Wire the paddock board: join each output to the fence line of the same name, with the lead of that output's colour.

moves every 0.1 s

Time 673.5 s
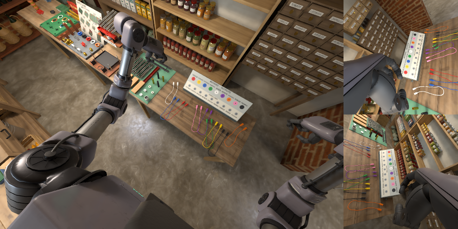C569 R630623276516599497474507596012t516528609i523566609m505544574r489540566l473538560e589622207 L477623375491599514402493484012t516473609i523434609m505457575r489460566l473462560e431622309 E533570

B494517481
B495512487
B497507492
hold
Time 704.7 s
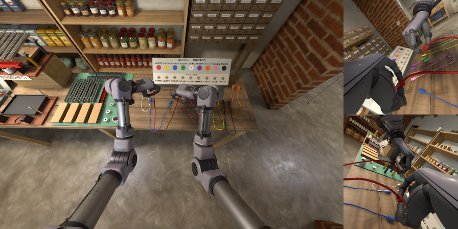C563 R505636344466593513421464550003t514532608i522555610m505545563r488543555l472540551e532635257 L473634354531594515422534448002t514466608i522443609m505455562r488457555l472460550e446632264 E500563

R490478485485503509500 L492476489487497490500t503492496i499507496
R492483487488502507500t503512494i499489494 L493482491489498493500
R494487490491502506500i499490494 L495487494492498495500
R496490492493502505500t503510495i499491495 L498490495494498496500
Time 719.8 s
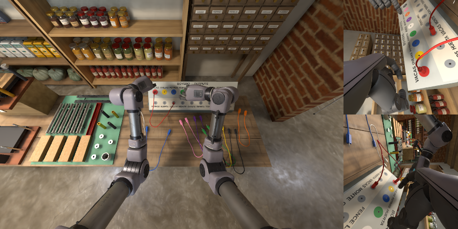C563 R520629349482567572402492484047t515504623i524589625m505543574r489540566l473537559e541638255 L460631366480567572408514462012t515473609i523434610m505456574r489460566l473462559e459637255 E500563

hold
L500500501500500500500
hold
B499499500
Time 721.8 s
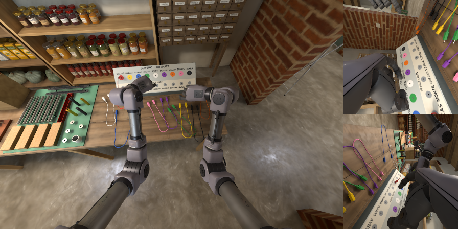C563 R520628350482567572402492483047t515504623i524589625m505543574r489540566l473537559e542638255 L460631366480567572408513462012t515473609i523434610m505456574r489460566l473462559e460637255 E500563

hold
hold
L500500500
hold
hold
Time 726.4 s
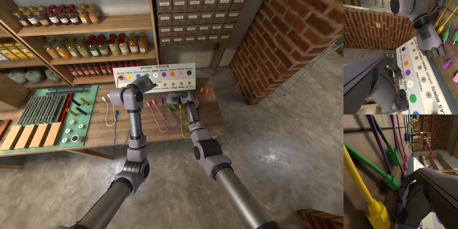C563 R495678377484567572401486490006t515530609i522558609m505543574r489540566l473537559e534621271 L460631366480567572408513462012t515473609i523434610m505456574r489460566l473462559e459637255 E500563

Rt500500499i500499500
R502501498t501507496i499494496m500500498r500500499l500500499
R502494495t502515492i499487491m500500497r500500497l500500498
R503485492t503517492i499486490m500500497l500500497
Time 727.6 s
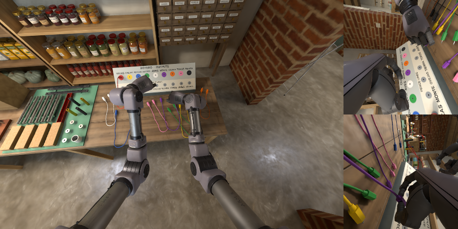C563 R500663367484567572401487490003t514532608i522556608m505544565r488541558l473538553e531634257 L460631366480567572408513462012t515473609i523434610m505456574r489460566l473462559e459637255 E500563

Rt505521490i499482489m500501498r500501498
R500501500t505521489l500501499
B496491498
B490477494
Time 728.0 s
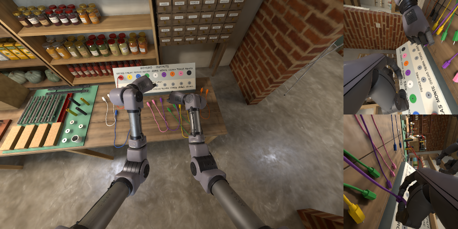C563 R499662367484567572401487490002t512533608i522556609m505545563r488542556l472540551e531634257 L460631366480567572408513462012t515473609i523434610m505456574r489460566l473462559e460637255 E500563

Rt507520489i499482487r500501500l500501500 B483464490
B480457488
B481459489
Rt507516492i499485490m500501499l500500499 B486469492
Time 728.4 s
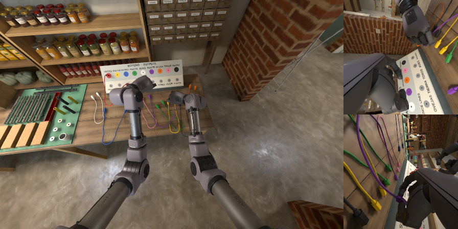C563 R501663367484567572401487490002t512533608i522556610m505545563r488543556l472540551e530634257 L461631366481567571408514462012t515473609i523434610m505456574r489460566l473462559e459637256 E500563

Rt506511495i499489493r500501499 B492483495
Rt506509496i499491494
hold
hold
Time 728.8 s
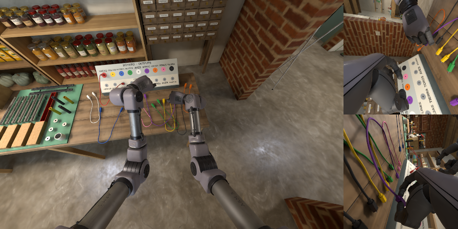C563 R500663367484567572401487490004t515532609i522556609m505546562r488544555l472540550e531634257 L460631366480567572408513462012t515473609i523434610m505456574r489460566l473462559e460637255 E500563

hold
hold
hold
hold
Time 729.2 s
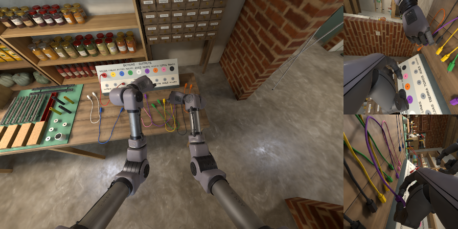C563 R500663367484567572401487490004t515531609i522555609m505546562r488544555l472540550e531634257 L460631366480567572408513462012t515473609i523434610m505456574r489460566l473462559e459637255 E500563

hold
L500504501t500501500i500499500
L499509503t500504500i500496500
L498513504t500508500i501492500
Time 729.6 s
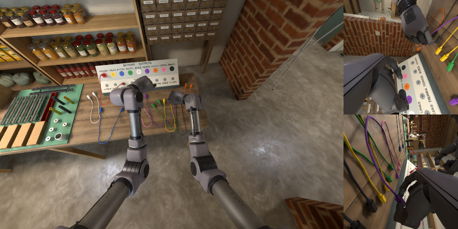C563 R500663367484567572401487490004t515531609i522555609m505546562r488544555l472540550e531634257 L460633367480567571408513462014t515474609i523433610m505456574r489460566l473462559e459637255 E500563

L498516505500500501500t500510501i501490500
L498521506500501501500t500511504i501489504
L498525508500501501500t500511508i501489508
L497526508500501501500t500511511i501493510
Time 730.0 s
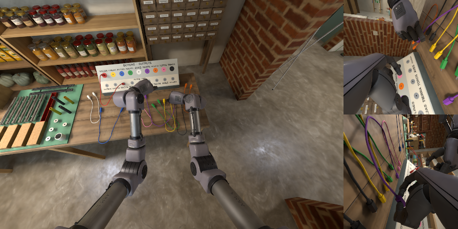C563 R500663367484567572401487490004t515531609i522555609m505546562r488544555l472540550e531634257 L459642370480567572408512463034t515487613i524419614m505456574r489460566l473462559e457638254 E500563

L497526508t499509510i500494509
L497527508500500501500t500505506i500495506
L497527508499500502500
L498527508
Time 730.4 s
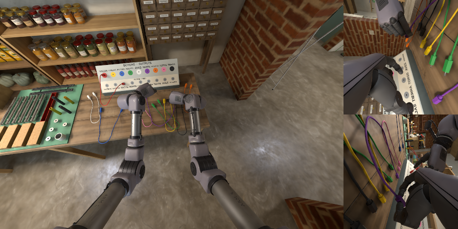C563 R500663367484567572401487490004t515531609i522555609m505546562r488544555l472540550e531634257 L458653373479567571407510463047t515496623i524411624m505456574r489460566l473462559e454638255 E500563

Ri499492496r500499501l500500501 L498527509500501501500
L497526508
L497525508500501501500
L498523508
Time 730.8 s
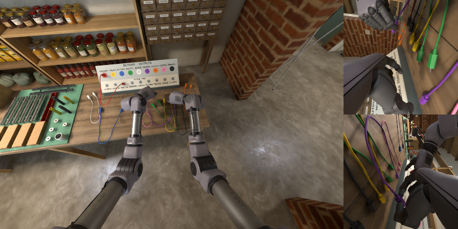C563 R500663367484567572401487490004t515531609i522555609m505546562r488543556l472540551e531634257 L457665377479567571407509465047t515496623i524411624m505456574r489460566l473462559e451638256 E500563

L498519507
L498516506500500501500
L498513505
L499510505
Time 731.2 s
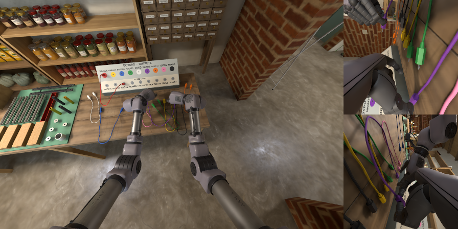C563 R500663367484567572401487490004t515531609i522555609m505546562r488543556l472540551e531634257 L456672380479567571407508465047t515496623i524411624m505456574r489460566l473462559e450636259 E500563

L499509504
L499509504
L499508504
L499504502
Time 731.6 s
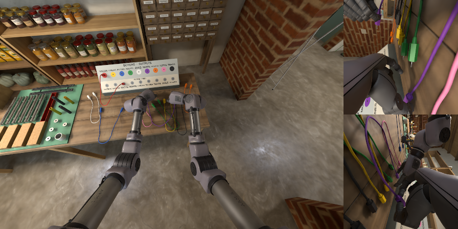C563 R500663367484567572401487490004t515531609i522555609m505546562r488543556l472540551e531634257 L456676382479567571407508465047t515496623i524411624m505456574r489460566l473462559e449634261 E500563

hold
hold
L500501500
hold
L500501500500501500500t500498498i500503498
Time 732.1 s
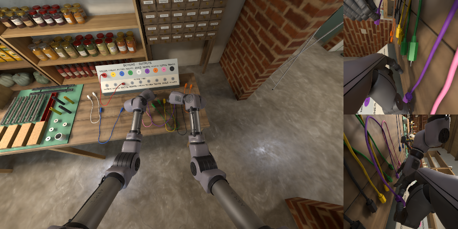C563 R500663367484567572401487490004t516531609i522555609m505546562r488543556l472540551e531634257 L455676382479567571407508465047t515496623i524411624m505456574r489460566l473462559e449634261 E500563

L500502499500506500500t501495493i500506493
L499503499500509500500
L497503501500507500500t501495493i500504493
L498502503t500495493i500504493
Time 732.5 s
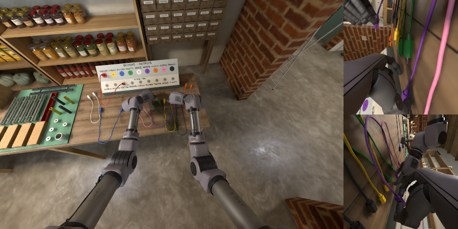C563 R500663367484567572401487490004t516531609i522555609m505546562r488543556l472540551e531634257 L455677382485567573404508474037t516489615i524419615m505456574r489460566l473462559e446633263 E500563

L500503503t500495493i500505493
L500503503500499500500t500495495i500505496
L499503503t500495497i500505498
L500502503t500495499i500504499
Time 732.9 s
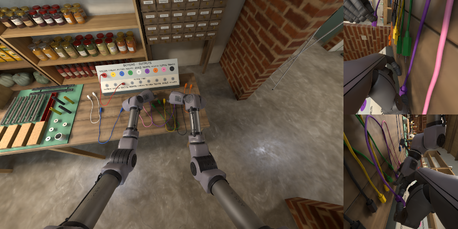C563 R500663367484567572401487490004t516531609i522555609m505546562r488543556l472540551e531634257 L455678383485567573404508473027t516483608i523425609m505456574r489460566l473462559e446632265 E500563

Lt500496500i500505500
Rt502511494 L500502501500499500500t500494500i500505500
hold
L499502499500499499500i500504501
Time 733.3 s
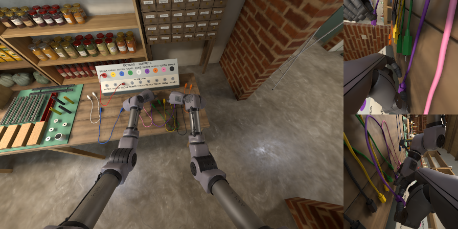C563 R500663367484567572401487490004t515532609i522555609m505546562r488543556l472540551e531634257 L455679384485567573404508472019t516477608i523430609m505456574r489460566l473462559e446631265 E500563

L499501499500499499500t500498500i500504501
L499501499500498499500i500504500
Lt500498500i500505500
L500502500500498499500t500497500i500505500
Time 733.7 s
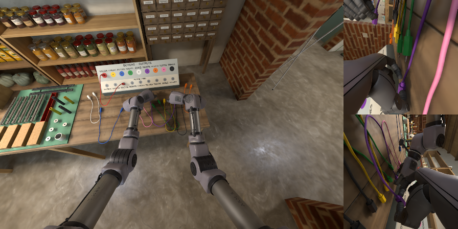C563 R500663367484567572401487490004t515532609i522555609m505546562r488543556l472540551e531634257 L455679384484567573405510470014t516475608i523435609m505456574r489460566l473462559e446632264 E500563

Lt500497500i500505500
L499502499500499499500t500497500i500505500
L499502499501498498500t500497500i500505500
L499502499501498498500t500497500i500505500
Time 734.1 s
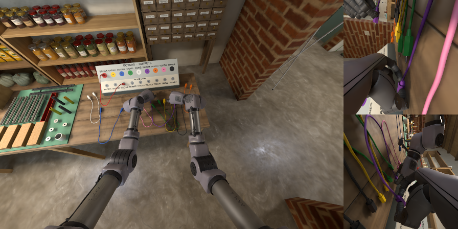C563 R500663367484567572401487490004t515532609i522555609m505546562r488543556l472540551e531634257 L455679384484567573406513467008t516471608i522440609m505456574r489460566l473462559e446632264 E500563

L500501499500499499500t500497500i500504500
Lt500496500i500504500
Lt500500499i500501500
L500501498t501493496i500507496m500500499r500500499l500500499
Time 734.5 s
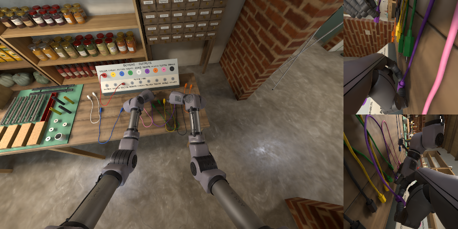C563 R500663367484567572401487490004t515532609i522555609m505546562r488543556l472540551e531634257 L455679384484567573407513467006t516470608i522442609m505456574r489460566l473462559e446632264 E500563

L500496496t502485493i499513492m500500497r500500497l500500497
L501489494t503480490i499517488
L502485494t502485493i499513492m500500497r500500497l500500498
L502486494t503489496i499510495m500500497r500500497l500500498
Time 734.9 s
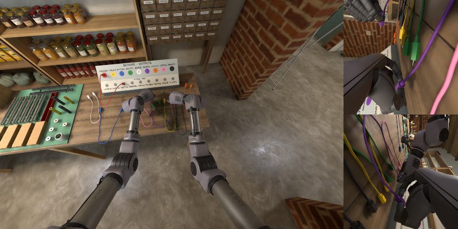C563 R500663367484567572401487490004t515532609i522555609m505546562r488543556l472540551e531634257 L455674381484567573407513467003t513468607i522444608m505456570r489460562l473462556e447635261 E500563

L501492496t503492497i499508496m500500497l500500498
L500497499t504492497m500500497r500500497l500500498
Lm500500497l500499498
Lm500500497r500499497l500499498
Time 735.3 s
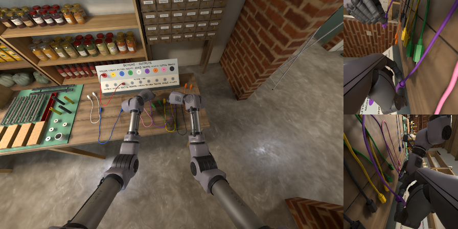C563 R500663367484567572401487490004t515532609i522555609m505546562r488543556l472540551e531634257 L456673380484567573407513467003t515468608i522444609m505456566r489460559l473462554e447636260 E500563

hold
R500499500 L500499499t502491496m500500497r500499498l500499498
R499496498497501502500 L500495496498499498500
R498491496493503503500 L501490491495499495500
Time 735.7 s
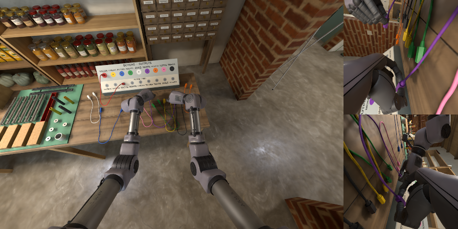C563 R500662367484569570401485492004t515532609i522555609m505546562r488543556l472540551e531634257 L456671379485569571407515466003t515468608i522444609m505456563r488459556l472461551e447636259 E500563

R497488494490503504500 L501486487492500494500m500499499r500498499l500499499
R497485494489504506500 L501482483491500492500
R497482493487504507500 L502477480489499490500t503490495i499509495
R497480491485505507500 L502473475486499488500t503488494i499511494
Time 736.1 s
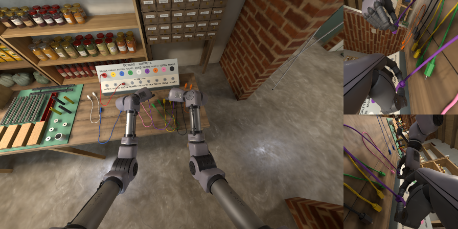C563 R498655363481579558403475501004t515532609i522555609m505546562r488543556l472540551e529633258 L457663371494580560410521462004t515468608i522444609m505455562r488457556l472460551e446638256 E500563

R496480491484505507500 L502471474485499488500t503486493i499513492
R496480491484505507500 L502471474485499488500t504484492i499515491
R496480491484506508500 L502472474484499487500t505482491i499516490
R496480492485506507500 L502473474485499487500t505480489i499518488
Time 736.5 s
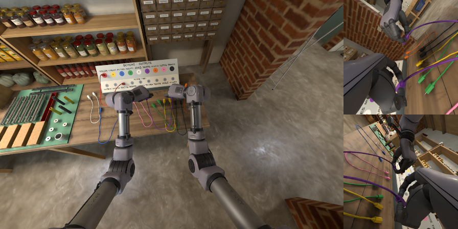C563 R496647358476588540407467517004t515532609i522555609m505546562r488543556l472540551e528631260 L458651358509591540415528455003t514468608i522444609m505455562r488457556l472460551e443639255 E500563

R496480491484506507500 L502471474485499487500
R496481491485507507500i499492496 L502473475485499488500
R497481491485507507500 L502473475485499488500
R497481491485506507500 L502473474485500487500
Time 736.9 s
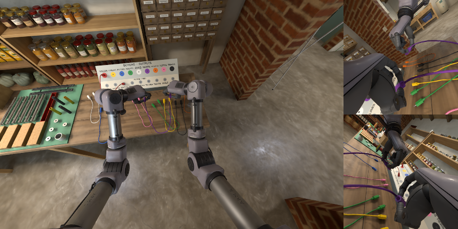C563 R494638354469593522413463534004t515532609i522556609m505546562r488543556l472540551e527629262 L460640346524595521421532447002t513467608i522445609m505455562r488457556l472460551e437639255 E500563

R497481491485506507500 L502472474484500487500
R497481491485506507500 L502474475485499487500
R496482491485506507500 L501482482489499491500
R497482492485506507500 L501488488493500494500
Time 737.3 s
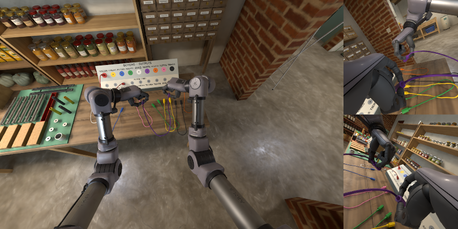C563 R493630349461592505421464550004t514532609i522556609m505546562r488543556l472540551e527627263 L461630336538592504427533440002t513467608i522445609m505455562r488457556l472460551e429638255 E500563

R498486494488504506500 L501491492495500495500t506482490i499516489
R499489495491503504500 L501492493496500496500t506487494i499512493m500499499
R498492495493503503500 L500495495497500497500t505491496i499508495r500500499
R498493496494502503500
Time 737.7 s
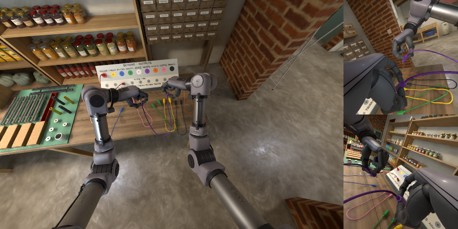C563 R492626346455589495426466558004t514532609i522556609m505546562r488543556l472540551e527626264 L461627334543590499429533438004t515468609i522444609m505454562r488457555l472460551e426638255 E500563

hold
Lm500501501r500500501
hold
R500500500500501500500
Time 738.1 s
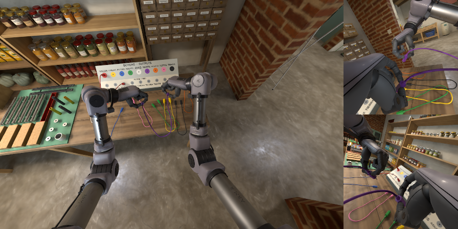C563 R492625346454589494427466559004t514532609i522556609m505546562r488543556l472540551e528626265 L461627334543590499429533438004t516468609i522444609m505455562r488457556l472460551e425638255 E500563

hold
R500500500500500500500
hold
B501500500
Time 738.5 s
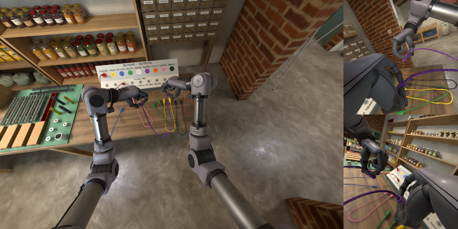C563 R492625346454589494427466559004t514532609i522556609m505546562r488543556l472540551e528626265 L461627334543590499429533438004t516468609i522444609m505455563r488457556l472460551e425638254 E500563

B507502503
B519505508
B533507513
B545510517
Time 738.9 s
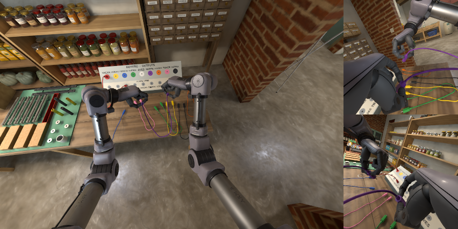C563 R492625346454589494427466559004t514532609i522556609m505546562r488543556l472540551e528626262 L461627334543590499429533438004t516468609i522444609m505455563r488457556l472460551e426638253 E500563

B555512520
B558513522
B560514523
Li499507496 B556513522
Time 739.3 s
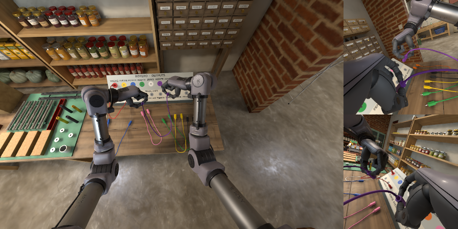C563 R491625346454589494427466559004t514532609i522556609m505546562r488543556l472540551e529626261 L461627334543590499429534438004t516468609i522444609m505455563r488457556l472460551e427638252 E500563

B551512520
B542510516
Rt504511494 B529507511
B516503506
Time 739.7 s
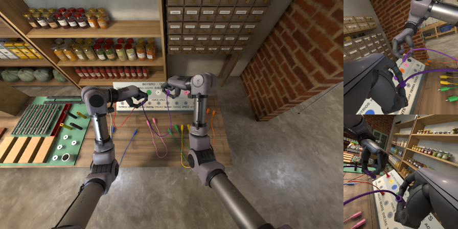C563 R491625346454589494427466559004t515532609i522556609m505546562r488543556l472540551e528626263 L461627334543590499429533438004t516468609i522444609m505455563r488457556l472460551e426638253 E500563

hold
hold
hold
hold
